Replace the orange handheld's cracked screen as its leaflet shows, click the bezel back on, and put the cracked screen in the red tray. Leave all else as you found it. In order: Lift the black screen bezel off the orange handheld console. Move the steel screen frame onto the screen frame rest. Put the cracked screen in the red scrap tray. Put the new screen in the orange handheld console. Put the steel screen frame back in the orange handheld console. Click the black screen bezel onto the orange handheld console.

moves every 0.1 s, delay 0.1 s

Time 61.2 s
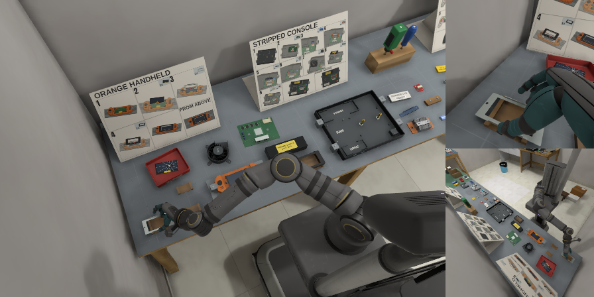C563 R441802335442578477463500593037t513505605i513573605m505537563e545739357

R500504501500501500500t500498500i500502500
R500508501500502500500
R499512501
R500513501500502501500
R500512501
R500510500
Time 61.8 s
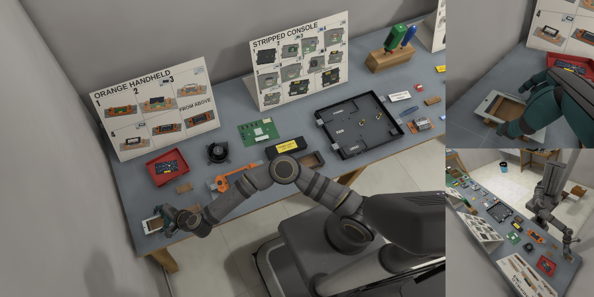C563 R441805335442578478464500593039t513504605i513575605m505537563e544741356

hold
hold
R501501501
Rt500501500i500498500
Rt500503500i500495500
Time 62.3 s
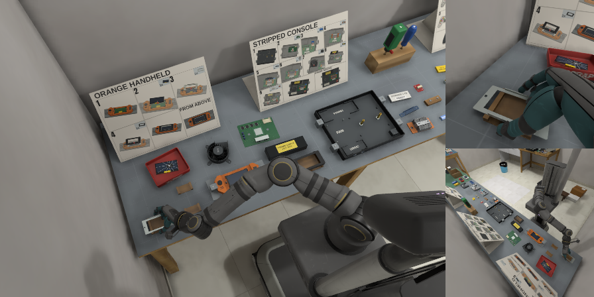C563 R440808335441578478465500594039t513504605i513575605m505537563e544743355

hold
Rt500503500i500495500
Rt500503500i500495500
Ri500495500
Rt500501500i500497500
Rt501509499i501491499m500500498
Rt501517498i501484497m500500497
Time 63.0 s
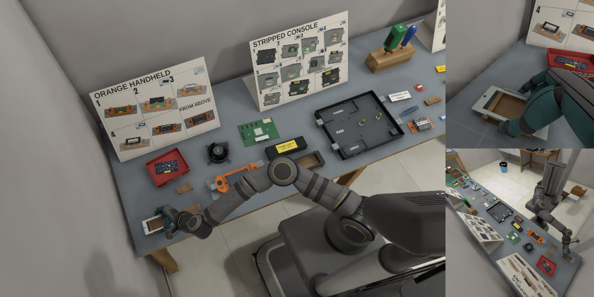C563 R441808335441578478465500594033t513506605i513568605m505537563e544743355

Rt501519498i501482497
Rt501521497i502480496m500500497
R500496500
R500494500m500500497
R501488500
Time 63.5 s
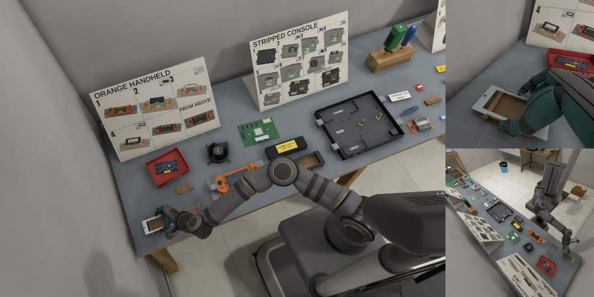C563 R441808335441578478465500594031t513508604i513567605m505537559e544743355

R501485501
R501483501m500500497
R501483500
hold
R501492501m500501498
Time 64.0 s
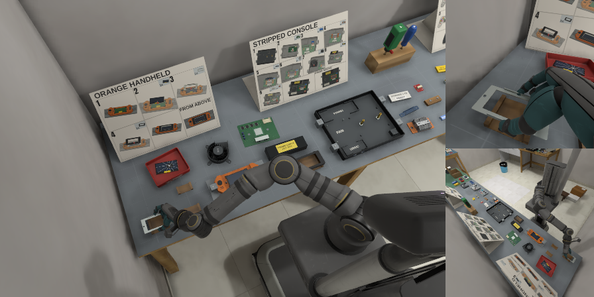C563 R441804335441578478465500594031t513508604i513567605m505537555e544740356

Re501502502
hold
hold
hold
hold
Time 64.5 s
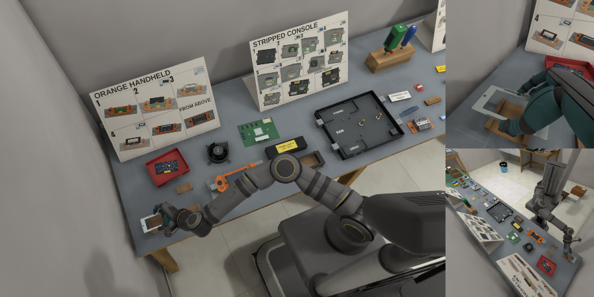C563 R441801335441578478465500594031t513508604i513567605m505538553e545740356

R503494501
R507489503
R518483510
R531482518
R544484527
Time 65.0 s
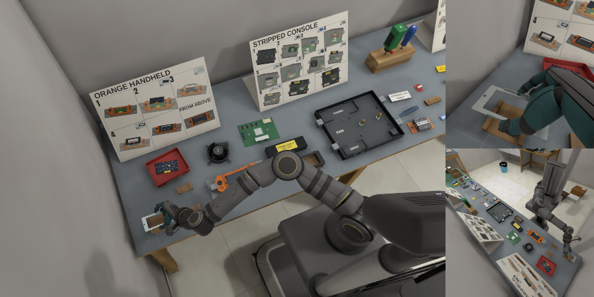C563 R443799336441578478465500594031t513508604i513567605m505538553e546738358

R554489532500500499500e543476537
R561493535e550478538
R565497537e555480536
R567498538499499499500e560480532
R568500539e563480527
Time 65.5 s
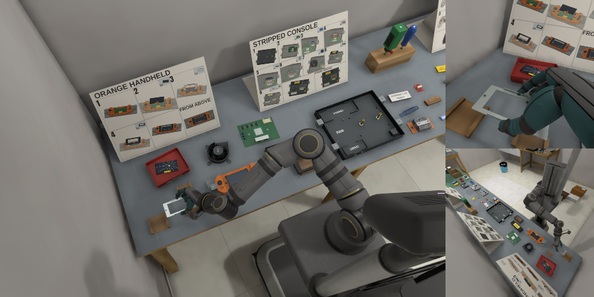C563 R461795347441578478465500594031t513508604i513567605m505538553e561729371

R569500539e567480522
R569500539e570481517
R569500538e571482511
R568501538e572484505
R566503537500499499500e571486499
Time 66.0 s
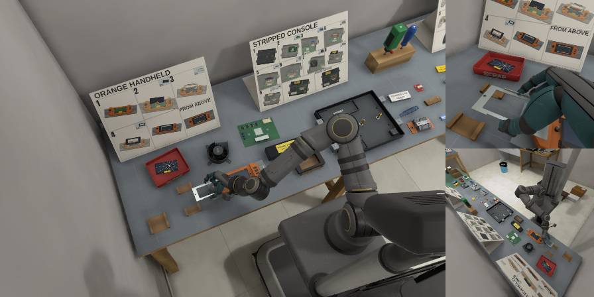C563 R488795362441578477464500593031t513508604i513567605m505538553e586722379

R563505535e568490494
R555508531
R545511525
R532513518
R520514511
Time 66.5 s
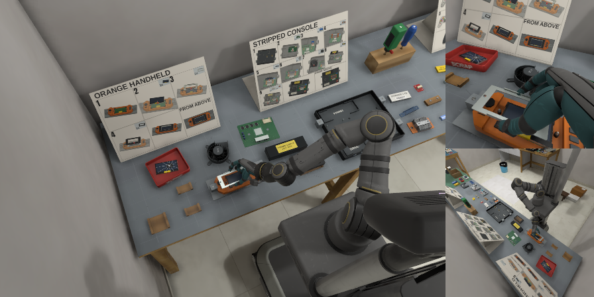C563 R509797374442578477463500593031t513508604i513567605m505538553e610719378

R511511506
hold
hold
hold
hold
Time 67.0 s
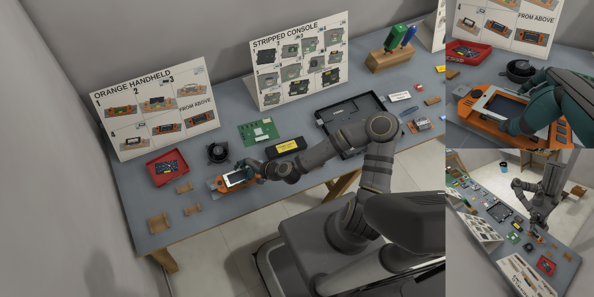C563 R513801376442578477463501593031t513508604i513567605m505538553e614721378

R501503501t502521497i501480496
R501506501
R501508501501501500500
R500509500
R500508500
R500507500500500500500
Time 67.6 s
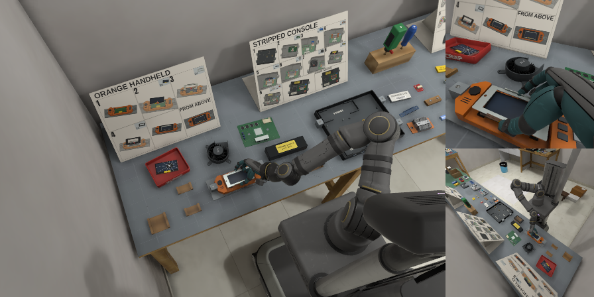C563 R513803376442578478464500593031t513508604i512567605m505538553e614723379

hold
hold
hold
R500498500500500499500
R500494500501500498500
R500491500502499498500
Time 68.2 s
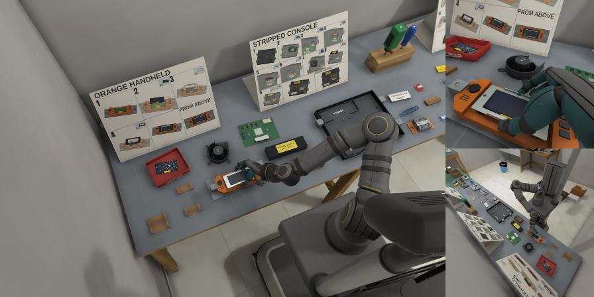C563 R513804376442578478464500593031t514508604i513567605m505538553e614725380

R500488500503499497500
R500491500
hold
hold
Rt500521497
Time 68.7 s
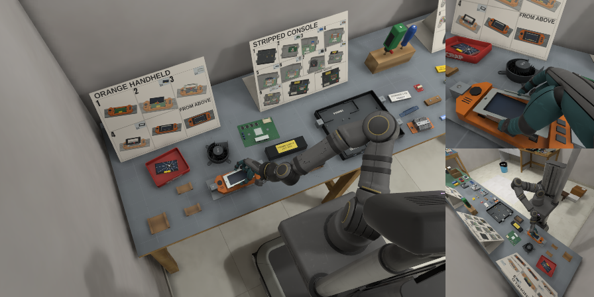C563 R513802376445581479463499593031t514508605i512567605m505538553e612720378

hold
hold
R500500501500499499500
R500501501501499499500
R500502501501498498500
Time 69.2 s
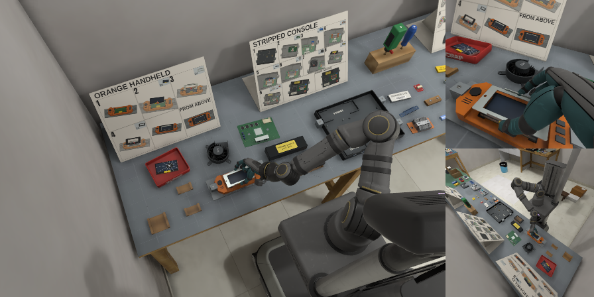C563 R513801376445581479463498593031t513508604i512567605m505538553e612719378

R500504500501498498500
R500505500501499498500
R500506500
R500506500
R500506500
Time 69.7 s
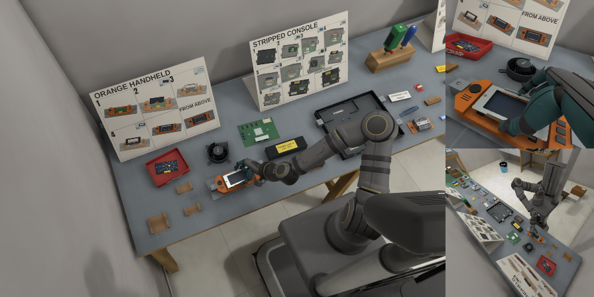C563 R513803376447582479461498592031t513508604i512567605m505538553e610719378

hold
hold
hold
Rt499520497
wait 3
Rt499515498i502485498
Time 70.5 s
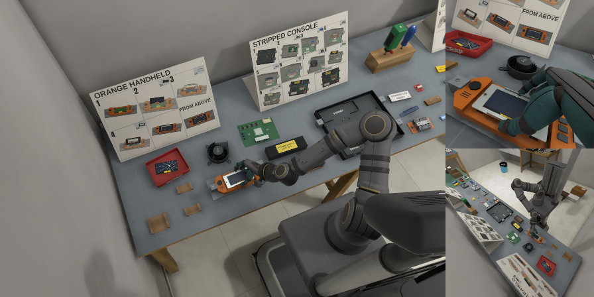C563 R513804376448583479461498592031t513508604i512567605m505538553e610720379

Rt500505500i501495500
Rt500499500i500501500
Rt500499500
Rt500498500i500501500
Rt499497500i500502500
Rt499494500i500506500m500500501
Rt498493500i500507500m500499505
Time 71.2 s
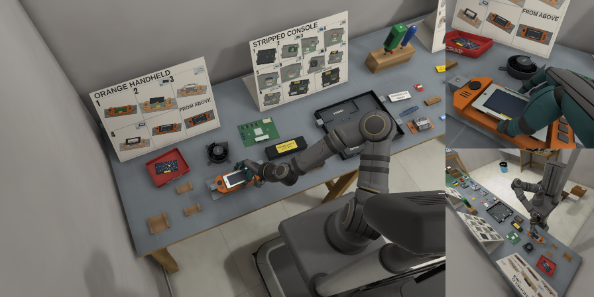C563 R513804376448583479461498592035t514506604i512570605m505538553e610720379

Rt498493500i500505500m500500505
Rt499499500m500500505
R501498501t500499500i500503500m500500505
R501493501e504497498
R502486502
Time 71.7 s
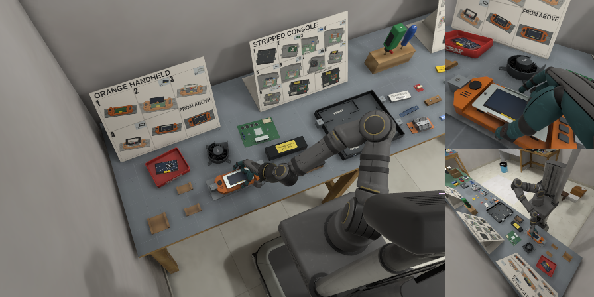C563 R513804376448583480461498592044t512500605i512577605m505537559e610720379

R509476506m500500501
R519470513
R534472522
R549479531499500501500
R560488536
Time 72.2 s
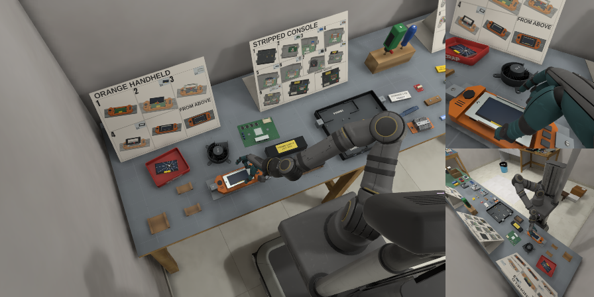C563 R517797379447583480461498592046t513499605i512579605m505537562e616712373

R567494537498500501500
R571498533
R574500527498501501500
R577501519
R578501511
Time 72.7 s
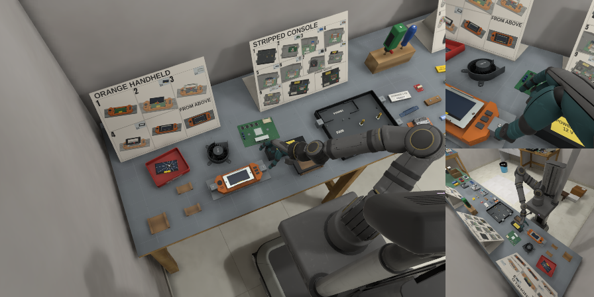C563 R540793392446582479461499592046t513499605i512579605m505537562e635708358

R579501503499501501500
R577503498
R571507495
R561513494499500500500
R544517495
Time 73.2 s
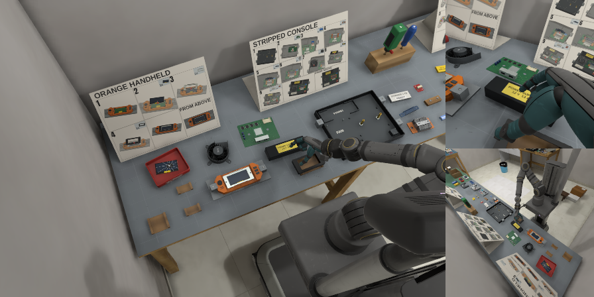C563 R569794394445581479463499593046t513499605i512579605m505537562e650710337

R527518497499500500500
R513514499
R505509500
hold
hold
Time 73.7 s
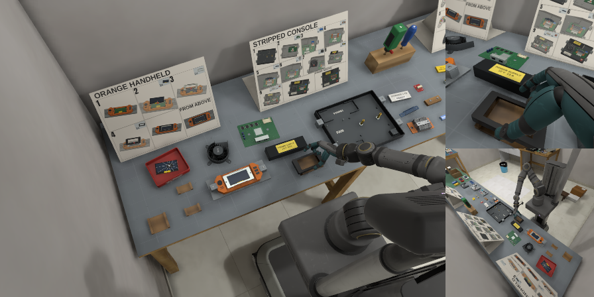C563 R580799392445580478463500593046t513499605i512579605m505537562e655715330

hold
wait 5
R499504501
R499508501
R499511501
R499513501
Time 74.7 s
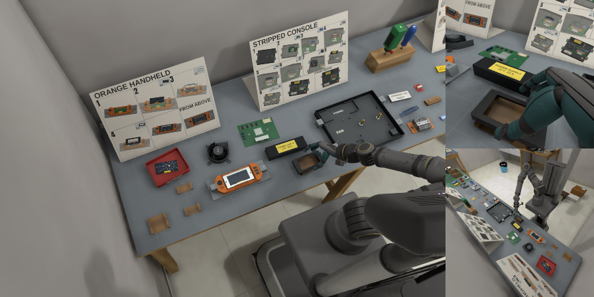C563 R580801392445580478463500593046t513499605i512579605m505537562e655715331

R499512500
R500510500
R500507501
R500504501
hold
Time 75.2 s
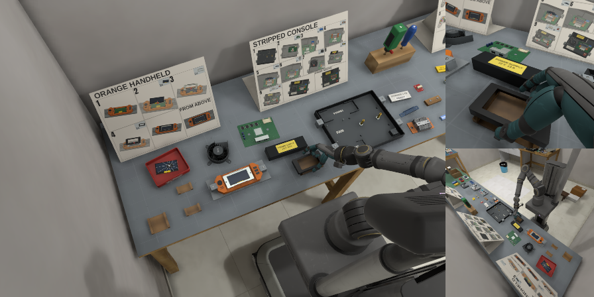C563 R580805392445580478463500593046t513499605i512579605m505537562e656719333

Rt500503500i501497500
Rt500505500i501495500
Ri500495500
Rt500504500i500495500
Rt500504500i500495500
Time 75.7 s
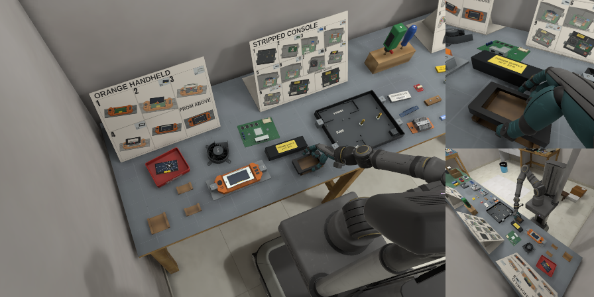C563 R580805392445580478463500593040t513503605i513575605m505537562e656719334

Rt500501500i500499500
Rt500505500i500494500
Rt501512500i501488500m500500497
Rt501517500i501483499
R500497501t501516499
R500494501t501518499i501483498m500500497
R500489501
R500486500m500500497
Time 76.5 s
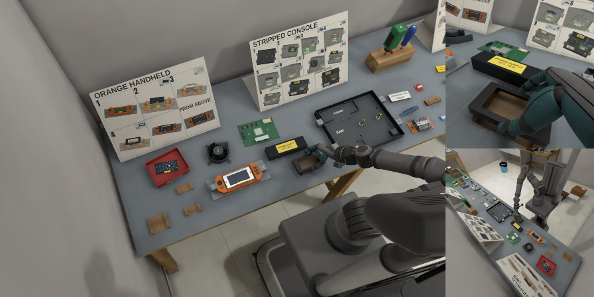C563 R580805393445580478463500593036t513505605i513571605m505537558e656719333

R500484500
R500485500m500500498
R499488500
Rm500500498
hold
